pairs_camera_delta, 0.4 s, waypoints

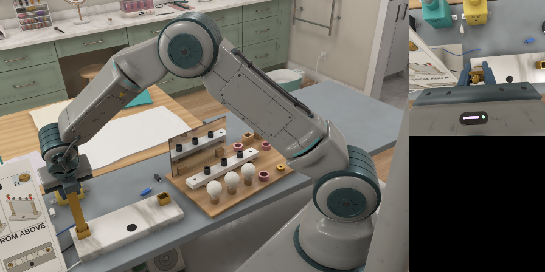R -340 142 942, -18 57 80, 86 -30 41, 24. Camera 759, -5 -86 -51

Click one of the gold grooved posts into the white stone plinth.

position x=+0 y=+0 z=+0 grip=+22
